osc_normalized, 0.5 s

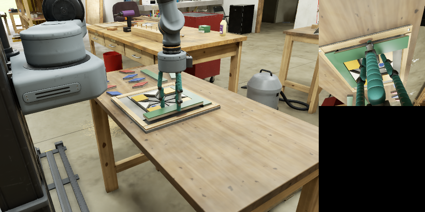R 442 82 53, 0 0 -100, -86 -51 0, 62. Base. Camera -18 -635 451, 44 79 -43, 86 -50 -4

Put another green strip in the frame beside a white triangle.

[0.001, 0.001, -0.035, 0.000, 0.000, 0.000, 0.09, 0.000, 0.000, 0.000]
